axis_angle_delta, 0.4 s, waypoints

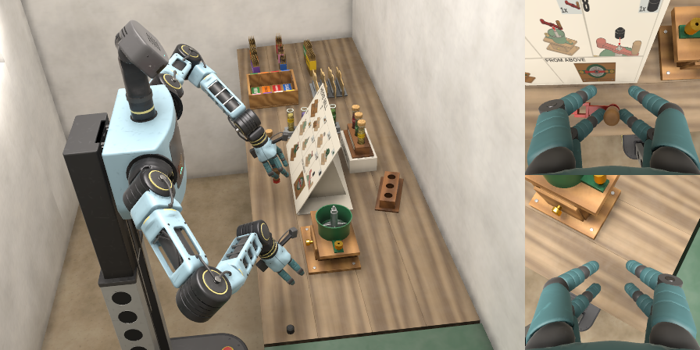R 386 -145 921, 41 23 -89, 49 -87 0, 35, tips 18 -25 131, 19 26 131, -19 26 131, -19 -25 131. L 398 302 941, 42 -2 -91, -4 -100 0, 41, tips 18 29 131, 19 -29 131, -19 -17 130, -19 16 129. Base. Camera 331 -1358 2175, 0 80 -60, 99 -6 -8

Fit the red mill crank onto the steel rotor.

right position: 0.0 0.0 0.0; rotation: 0.47 0.83 0.30 0.2; gripper: 3.5; index: 0.0 0.0 0.0; middle: 0.0 -0.1 0.0; ring: 0.0 0.1 0.0
left position: 3.1 -10.1 5.9; rotation: 0.40 0.24 -0.89 0.8; gripper: 4.1; index: 0.0 0.0 0.0; middle: 0.0 1.3 -0.5; ring: 0.0 -1.2 -0.5
base: 0.0 0.0 0.0
